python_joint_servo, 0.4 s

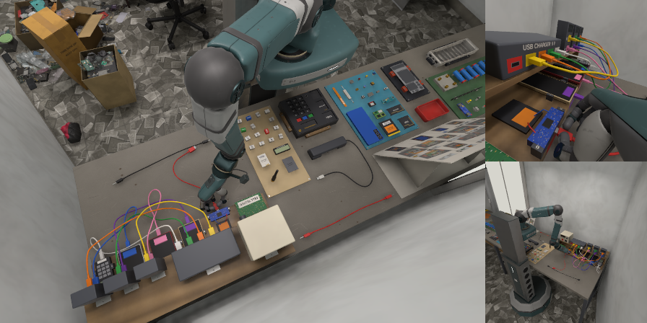R joints 56 71 123 -60 42, 335 -346 831, 49 0 -87, 3 -100 1, 1, tips 17 35 107, 18 57 109, 7 45 63. Torso joints 800. Base. Camera 520 -355 1690, -33 18 -93, 40 92 3
arm.servo_j([0.977, 1.243, 2.146, -1.054, 0.737])
arm.gripper.move(0.001)
arm.move_thumb(0.017, 0.035, 0.107)
arm.move_index(0.018, 0.057, 0.109)
arm.move_middle(0.007, 0.045, 0.063)
torso.move(0.800)
base.move(0.000, 0.000, 0.000)

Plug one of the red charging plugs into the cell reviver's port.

arm.servo_j([1.016, 1.304, 2.134, -1.102, 0.750])
arm.gripper.move(0.000)
arm.move_thumb(0.019, 0.050, 0.097)
arm.move_index(0.021, 0.041, 0.098)
arm.move_middle(0.007, 0.045, 0.061)
